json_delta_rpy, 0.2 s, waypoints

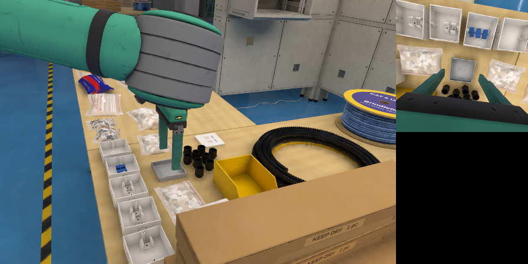R 471 -263 61, 0 0 -100, 71 71 0, 106. Camera -181 -574 529, 83 29 -47, 36 -93 7

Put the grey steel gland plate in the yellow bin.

{"arm": {"position": {"x": -3.3, "y": -2.3, "z": -21.1}, "rotation": {"roll": 0.0, "pitch": 0.0, "yaw": -0.3}}}
